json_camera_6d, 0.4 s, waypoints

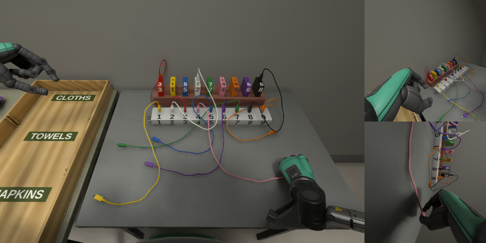R 381 165 570, 74 22 64, -31 -73 61, 2, tips 15 36 125, 15 61 126, 7 44 64, -10 41 58, -22 41 52. L -312 -88 403, 57 50 65, -33 87 -38, 13, tips 15 -27 124, 15 -67 126, 6 -44 74, -10 -40 66, -22 -39 60. Base. Head 0 48. Camera 581, 0 -63 -77
{"right": {"position": [0.381, 0.165, 0.570], "rotation": [-0.598, 0.649, 0.471, -0.309, -0.729, 0.611], "gripper": 0.002, "thumb": [0.015, 0.036, 0.125], "index": [0.015, 0.061, 0.126], "middle": [0.007, 0.044, 0.064], "ring": [-0.010, 0.041, 0.058], "little": [-0.022, 0.041, 0.052]}, "left": {"position": [-0.312, -0.088, 0.403], "rotation": [0.755, 0.001, -0.656, -0.329, 0.866, -0.377], "gripper": 0.013, "thumb": [0.015, -0.027, 0.124], "index": [0.015, -0.067, 0.126], "middle": [0.006, -0.044, 0.074], "ring": [-0.010, -0.040, 0.066], "little": [-0.022, -0.039, 0.060]}, "base": [0.000, 0.000, 0.000], "head": [-0.001, 0.836]}

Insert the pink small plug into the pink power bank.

{"right": {"position": [0.376, 0.143, 0.555], "rotation": [-0.619, 0.636, 0.461, -0.304, -0.735, 0.606], "gripper": 0.000, "thumb": [0.017, 0.048, 0.120], "index": [0.017, 0.049, 0.122], "middle": [0.007, 0.045, 0.064], "ring": [-0.010, 0.043, 0.057], "little": [-0.021, 0.041, 0.052]}, "left": {"position": [-0.312, -0.088, 0.403], "rotation": [0.755, 0.001, -0.656, -0.329, 0.866, -0.377], "gripper": 0.013, "thumb": [0.016, -0.027, 0.124], "index": [0.015, -0.067, 0.125], "middle": [0.006, -0.043, 0.074], "ring": [-0.010, -0.040, 0.065], "little": [-0.022, -0.039, 0.059]}, "base": [0.000, 0.000, 0.000], "head": [-0.003, 0.833]}
